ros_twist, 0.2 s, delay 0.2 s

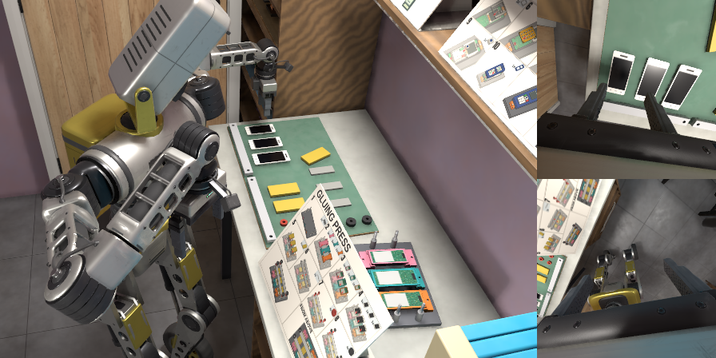R 307 -150 419, 0 0 -100, 0 -100 0, 110. L -22 653 122, 1 0 -100, 72 -69 1, 59. Base. Camera 765 -744 1211, -36 66 -66, 86 51 5

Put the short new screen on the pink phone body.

right_twist: {linear: {x: 0.000, y: 0.000, z: 0.000}, angular: {x: 0.00, y: 0.00, z: 0.00}}
right_gripper: {position: 0.110}
left_twist: {linear: {x: -0.007, y: 0.004, z: -0.110}, angular: {x: 0.00, y: 0.01, z: -0.06}}
left_gripper: {position: 0.059}
cmd_vel: {linear: {x: 0.000, y: 0.000}, angular: {z: 0.00}}
